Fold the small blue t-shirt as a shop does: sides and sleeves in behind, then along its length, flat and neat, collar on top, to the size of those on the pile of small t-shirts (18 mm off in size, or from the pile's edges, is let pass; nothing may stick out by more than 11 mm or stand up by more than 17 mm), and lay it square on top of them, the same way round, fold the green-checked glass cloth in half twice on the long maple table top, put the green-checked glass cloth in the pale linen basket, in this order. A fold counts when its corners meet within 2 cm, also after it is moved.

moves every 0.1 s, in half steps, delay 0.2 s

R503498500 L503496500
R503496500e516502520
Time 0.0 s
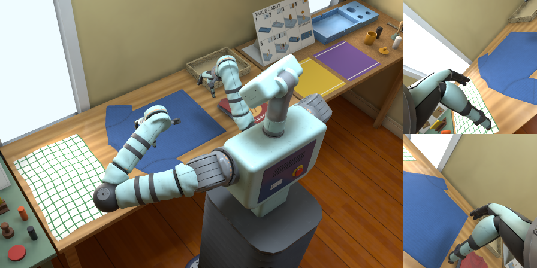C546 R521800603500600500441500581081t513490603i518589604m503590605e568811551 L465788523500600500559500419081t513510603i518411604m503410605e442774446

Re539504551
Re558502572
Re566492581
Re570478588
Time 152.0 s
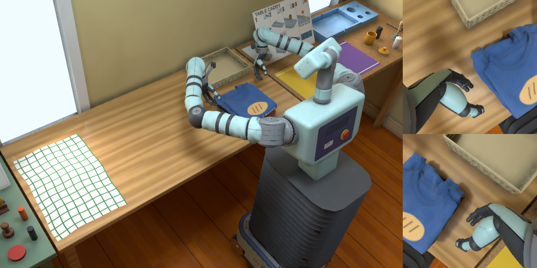C546 R597840678531548418469587539042t513512604i518567605m503567605e659806677 L537840631573548452531414461043t513488605i518434605m503433605e514807568

R502480496508500506500 L503480497508500506500
R503480497508500506500 L503480497507500507500
R503480497508500506500 L503480497507500507500
R502480496507500507500 L504480499508500506500
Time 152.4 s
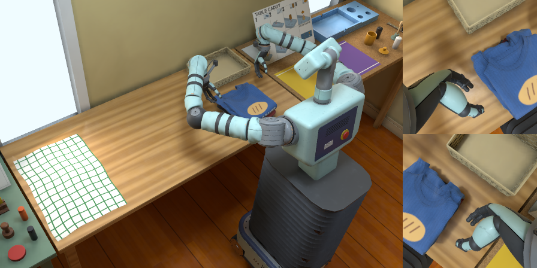C546 R597836678528555421465582545042t513512604i518567605m503567605e662805678 L537836631571555456535418456043t513488605i518434605m503433605e513806565

R500480494507500507500 L504482499508500506500
R500482494508500506500 L504482499508500506500
R500482494508500506500 L504482499508500506500
R500484494507500507500 L504484499508500506500
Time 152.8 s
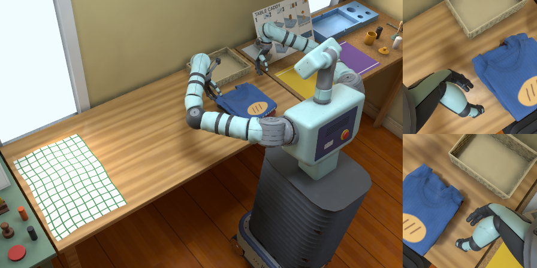C546 R596833678525561425461578549042t513512604i518567605m503567605e665804678 L537833631568561459540423451043t513488605i518434605m503433605e512804564

R500486494505500506500e499508499 L506484500505500506500
R500488497506500503500 L506486500504500504500
R500490497504500504500 L504490499506500503500
R500490497503500503500 L504492499
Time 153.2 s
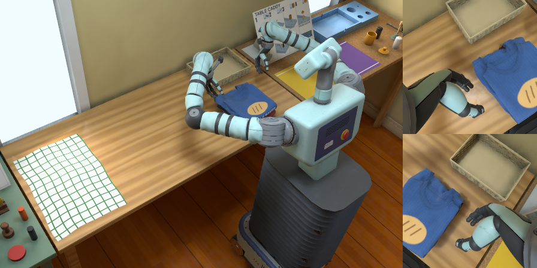C546 R596830677523566428457573553042t513512604i518567605m503567605e666804678 L538830631565566462543427447043t513488605i518434605m503433605e511803562

R502492496503500503500 L504494499501500501500
hold
L501496499
hold
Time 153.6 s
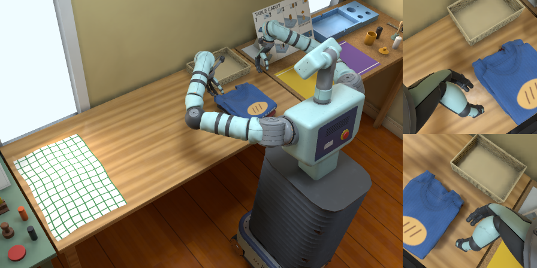C546 R596829677521568430456571555042t513512604i518567605m503567605e667804678 L539829631564568464544429445043t513488605i518434605m503433605e511803562

hold
R500496497
hold
hold
R499496499
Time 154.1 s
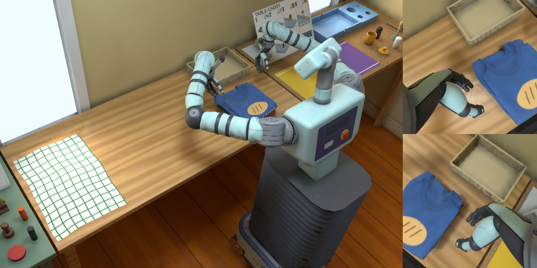C546 R596829677521568430456571555042t513512604i518567605m503567605e667804678 L539829631564568464544429445043t513488605i518434605m503433605e511803562

hold
R501498499
hold
hold
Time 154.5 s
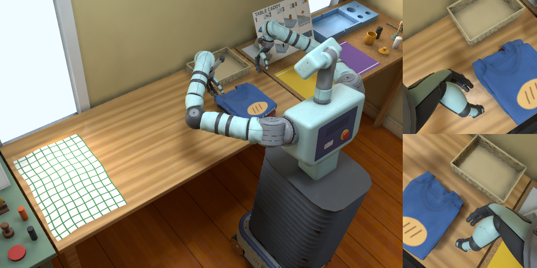C546 R595829677521568430456571555042t513512604i518567605m503567605e666804678 L539829631564568464544429445043t513488605i518434605m503433605e511803562

R499496493503500500500 L507498499501500501500
R495498486 L516498499503500503500
R492500480504498502500 L524500502504502504500e507514510
R490502474508498503500 L529502505504502507500e508516514
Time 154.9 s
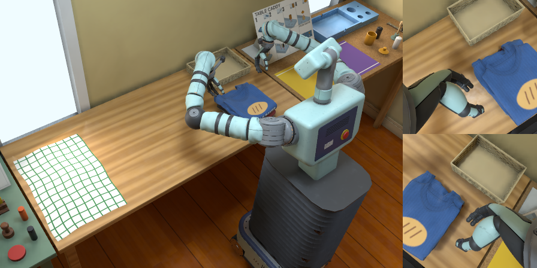C546 R595829676521569430456570556042t513512604i518567605m503567605e667804678 L540829632564568464545430445043t513488605i518434605m503433605e511803562

R487502471510498505500 L532504506505502509500
R486504470510498505500 L534506507508502509500
R484506471510498505500 L534508507508502509500
R486508473510498505500 L532510506505502509500
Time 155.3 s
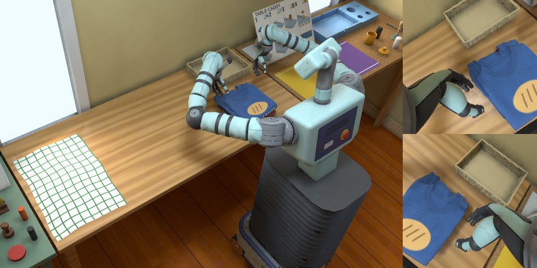C546 R592830671520573435453566559042t513512604i518567605m503567605e665806678 L546831633559573466547434441043t513488605i518434605m503433605e512805564

R487510474510498505500 L529510505505502509500
R488512475510498505500e486524491 L527510505505502509500
R490512480510498505500 L522512507505502509500
R491512481510498505500 L521514505508502509500
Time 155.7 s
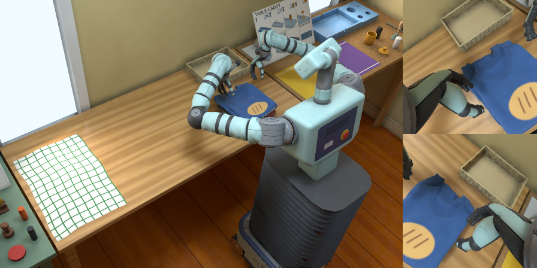C546 R588833666519579441450559563042t513512604i518567605m503567605e663808677 L552834635553579469551441438043t513488605i518434605m503433605e514807566

R494514484510498505500 L518516502508502509500
R495514488510498505500 L513514502505502509500
R496514490510498505500 L511514500505502509500e508522506
R498514491510498505500 L508516500507502507500
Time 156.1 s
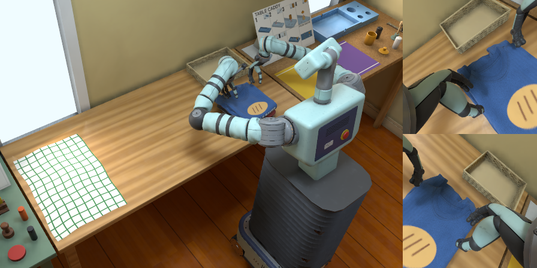C546 R586837662517584448447553567042t513512604i518567605m503567605e662812676 L556838636548583472553447434043t513488605i518434605m503433605e515810568

R500516494 L506516500505502506500
R501518499 L501518499
R500520500501500501500 L500522500
R499522501 L499524501
